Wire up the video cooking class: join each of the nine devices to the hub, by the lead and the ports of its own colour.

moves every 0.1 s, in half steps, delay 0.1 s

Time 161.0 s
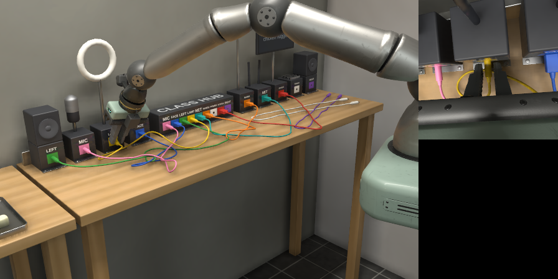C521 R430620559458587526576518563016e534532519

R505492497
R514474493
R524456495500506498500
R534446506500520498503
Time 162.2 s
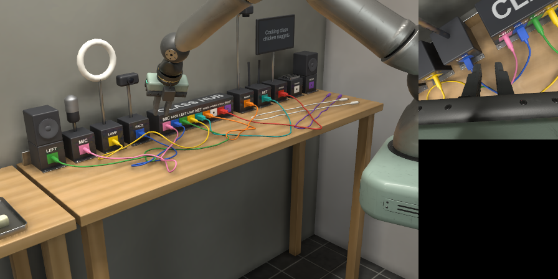C521 R464605576475587542595514527020e545508512

R594500554501522496500
R594500554500522498500
R594500556500522498500
R594500556500522498500
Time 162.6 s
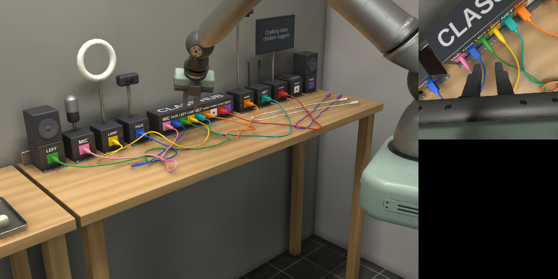C521 R485605588484587546599513511020e551502514

R594500554499522496500
R594500554499522496500
R594500556500522498500
R594500556500522498500
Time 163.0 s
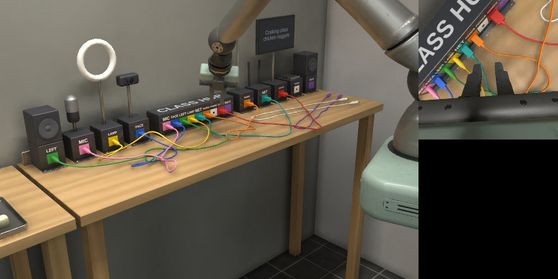C521 R506605600493588547599510495020e556498518

R594500554498522498500
R594500554498522498500
R594500554500522498500
R594500554500522498500
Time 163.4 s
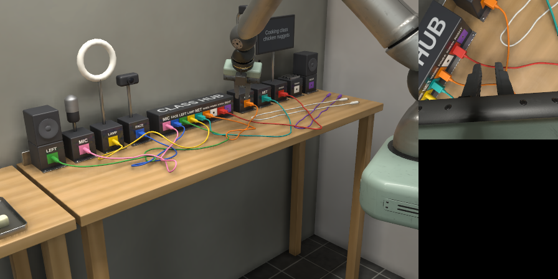C521 R529605615504588547597509476020e561497525

R594500556498522498500
R594500556498522498500
R592500554500522498500
R592498554500522498500
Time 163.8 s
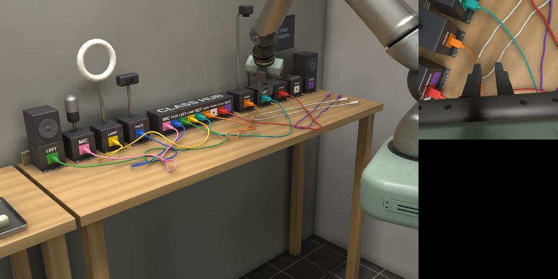C521 R547605625512588546592508462020e565497531

R594500554498520498500e529508543
R594502554498520498500e531512546
R592500556498522498500e527516545
R592500554498522498500e527518545
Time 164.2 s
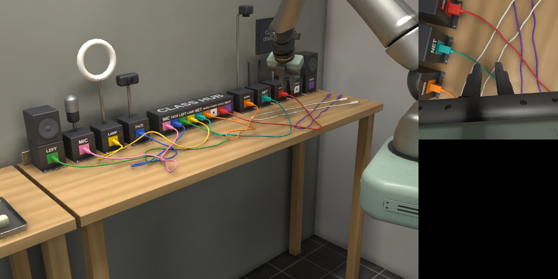C521 R567605638520588542585506448020e570499540

R594500554500522498500e529518545
R594500554500522498500
R592498556498520498500
R592500554498520498500
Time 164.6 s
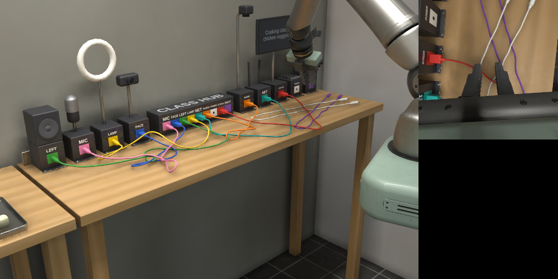C521 R590605652529588537574504433020e578505554

R591500553498522498500
R591500553498522498500
R587510550500522500500
R578524544500524500500
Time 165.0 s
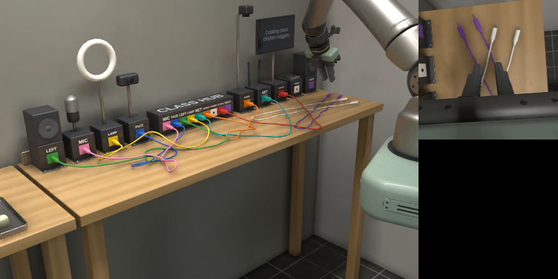C521 R608605662535588531563502422020e584511562

R563538537498528498500
R547548529498528498500
R534548520498524500500
R524536514498518500500
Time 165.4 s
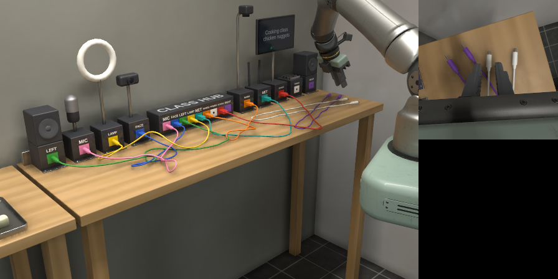C521 R620614670541588522546501411020e589525573

R513522507500512498500
hold
R500502500500500500500
hold
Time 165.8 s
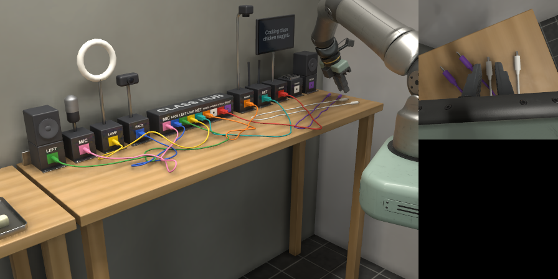C521 R623618671543588519539500408020e591533577

hold
hold
R498518500
R498538500500502500500
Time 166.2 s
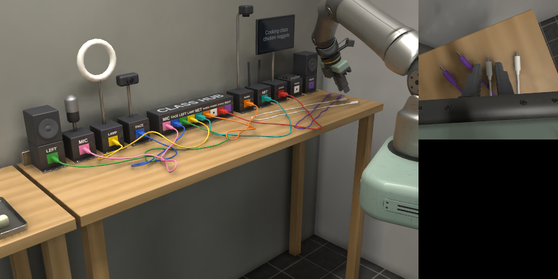C521 R623618671543588519540500408020e591533577

R498542500
R500530500
R500516500
hold
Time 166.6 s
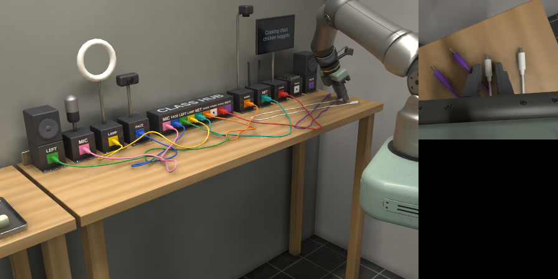C521 R622626671543588518539500408020e590537578

R500500500
R500500500500500500480
hold
hold
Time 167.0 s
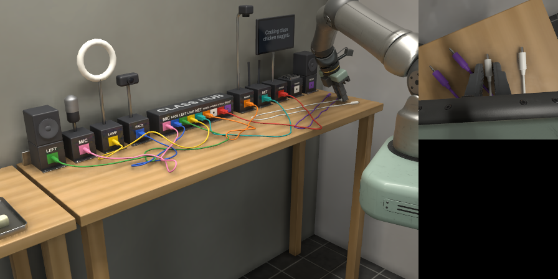C521 R622626671543588518539500408009e590538578

hold
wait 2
R498476500500494500500
R498454500500486500500
R489448502498476500500
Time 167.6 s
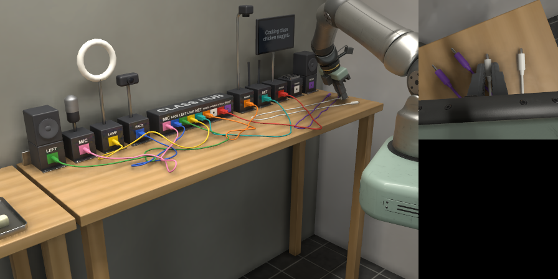C521 R622623671543588520542500409009e590536578

R481456504497468497500
R477460503497464497500
R477462503497462497500
R476470505498462500500
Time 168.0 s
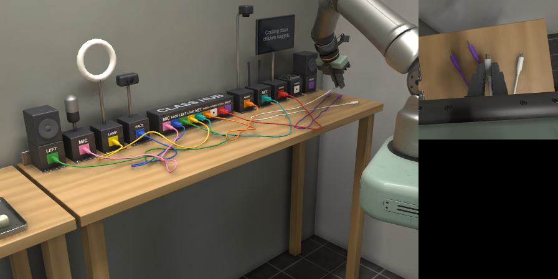C521 R618613672538588528563497422009e590526574

R478476505498464498500
R480486506498464498500
R480494506497464497500
R483496504498464498500
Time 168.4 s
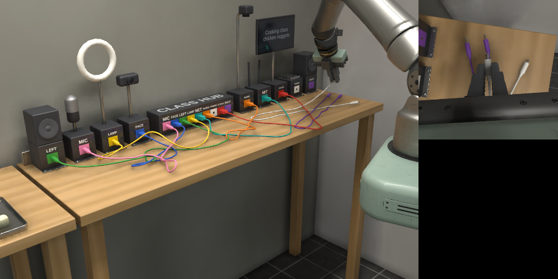C521 R613609673531588536582495443009e592518570

R483500504498462498500
R482500506498462498500
R482500506498464498500
R481500504498462498500
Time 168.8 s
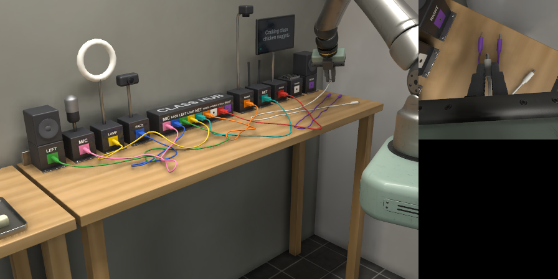C521 R610609674522588543595492468009e597514569

R483500504499462496500
R482500506501464496500
R482500506500464498500
R485500505500462498500
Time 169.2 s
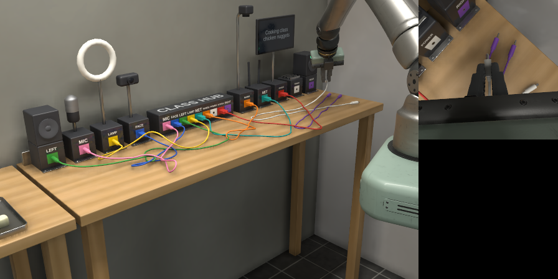C521 R605609675512587547599489496009e603512569

R483500504500462498500
R478502507501464496500
R475506511501464496500
R470512516500462498500
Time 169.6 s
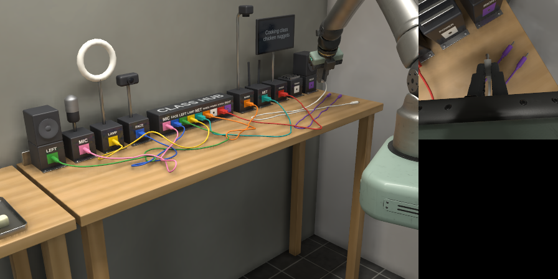C521 R601609676500587549596486524009e611511570

R467516519500462498500
R465518521502464498500
R465518521502464498500
R468524522502468498500
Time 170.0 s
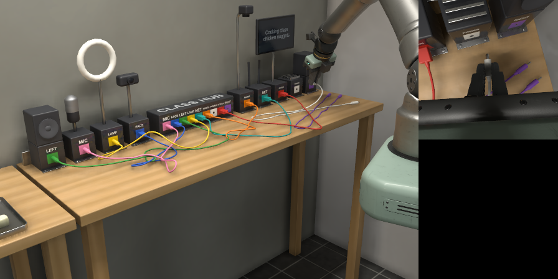C521 R593612680488587548585485550009e618517574

R471532520502474498500
R478534516500484498500
R487528511500492500500
R495516505
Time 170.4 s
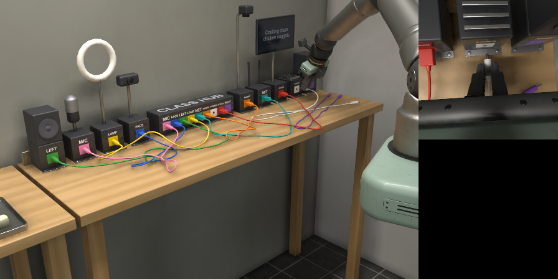C521 R588619684481587546576483563009e621527579

R500506502
hold
R500500500500500498500
hold
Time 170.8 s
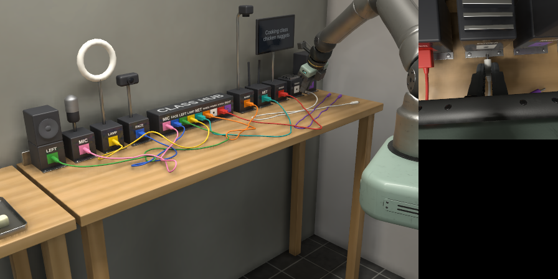C521 R588621685480586546575483564009e621529580

hold
R495500505
R488500510
R487500511
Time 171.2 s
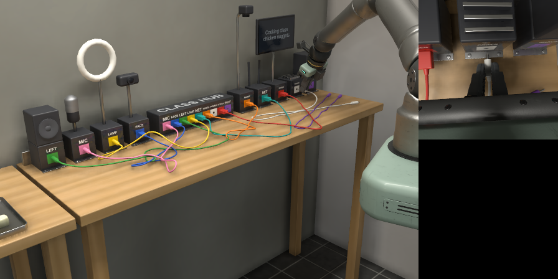C521 R587620685481587546575482564009e621529580

R491500512
R491500512
R484500515502498502500
R479500520
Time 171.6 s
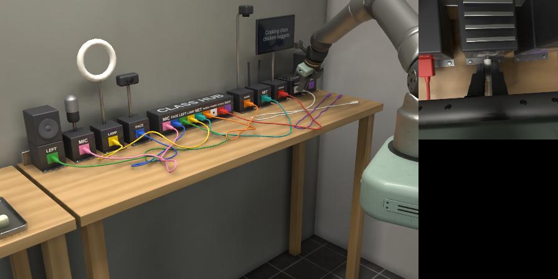C521 R585620687481587546575483564009e619532581

R477500521505500503500
hold
hold
hold
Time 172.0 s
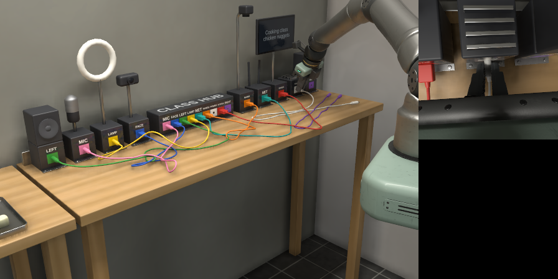C521 R584621689482587546575483564009e617534582

R488498510
R493498505503498503500
R496498501502498502500
R498498498
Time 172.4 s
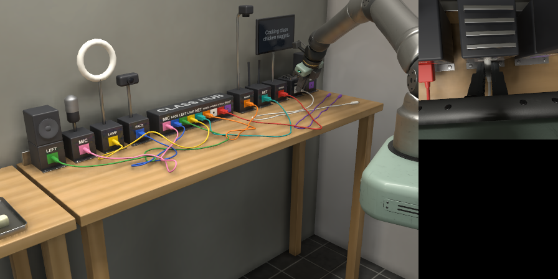C521 R584621689481587546575482564009e617534582

R498498498
hold
R498498498
hold
R498498498500500500510
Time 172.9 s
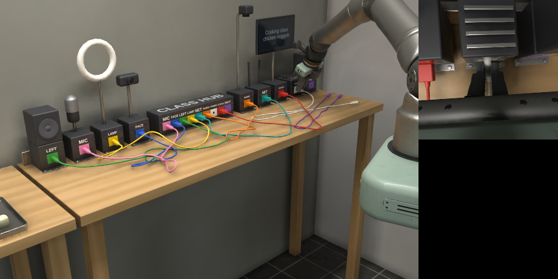C521 R584621689481586546575483564009e618533581

R498498498500500500507
R501496496
R507482489
R510466484500502500500
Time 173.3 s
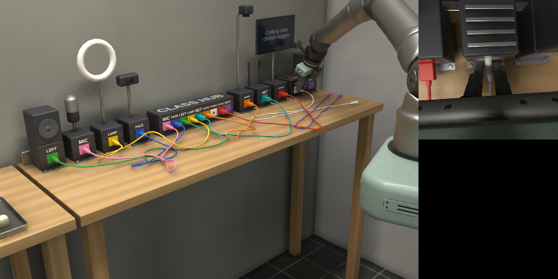C521 R585619687481586546575483564016e619531581

R518464486500514502500
R526474494497526503503
R531480499497532505500e492478490
R531486501499534506500e490484492
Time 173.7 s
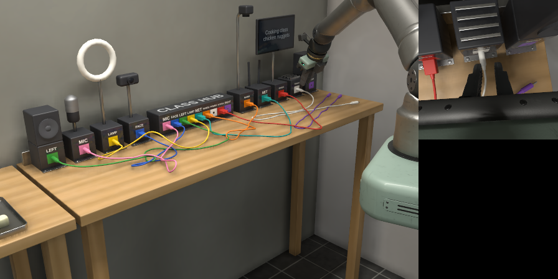C521 R589613685485587548583485554019e618525578

R530490503501534504500e481486494
R526494504501534504500
R524496503499534504500
R524498501499536504500
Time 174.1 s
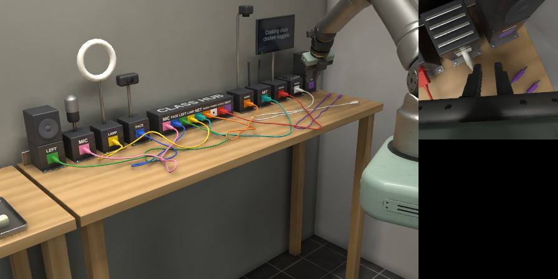C521 R596611686496586550596489527019e613522576

R522498503501536506500
R522500503501534506500
R524502503501534504500
R522500503503534503500
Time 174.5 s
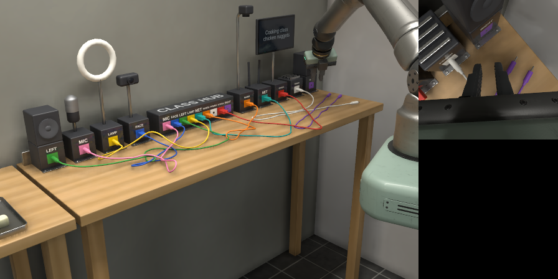C521 R600611687504586551600493504019e609522576

R522502501503534503500
R524508501503534505500
R528516502503534505500
R528522502501534504500
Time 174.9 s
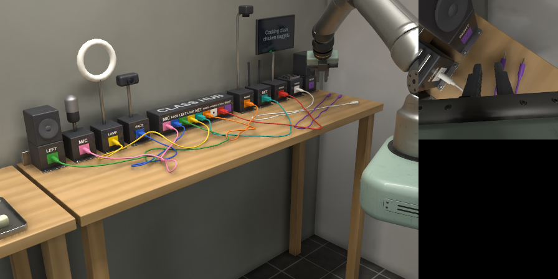C521 R606613687516585550597497475019e602525576

R528522502503534503500
R526522502503532503500
R520516502502522502500
R514512503502512500500
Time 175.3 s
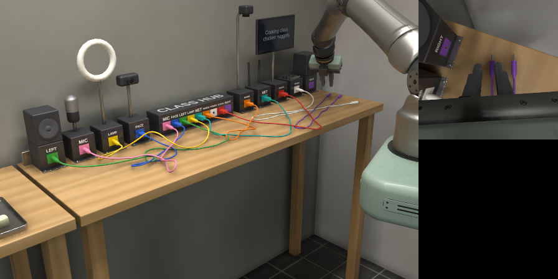C521 R611617688524585547589500455019e598529577

R506504501502506500500
R500502498500502500500
hold
hold
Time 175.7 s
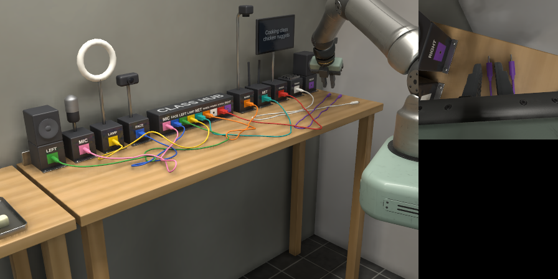C521 R613618688526585546587500451019e598531578

hold
R500512500500502500500
R500526500
R500534500500502500500
R500530500
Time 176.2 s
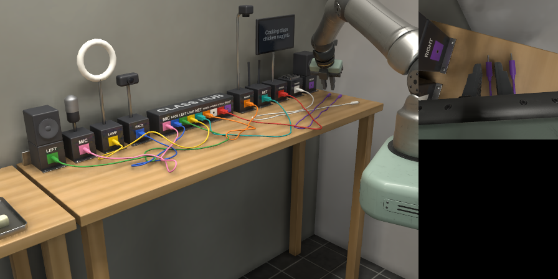C521 R613621688526585546587500451019e597533579

R498524500
R500518500
R500508500
hold
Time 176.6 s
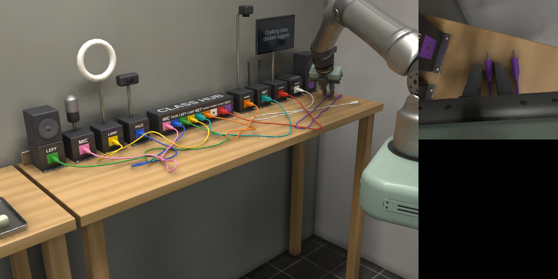C521 R613626688527585546587500450019e597536580

R500500500500500500481
hold
hold
hold
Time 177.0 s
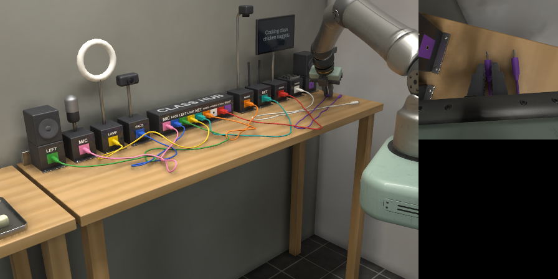C521 R613626688527585546587500450009e597536580

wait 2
R500478500498496500500
R500454500498490498500
R500448502497480495500
R497458505495470493500
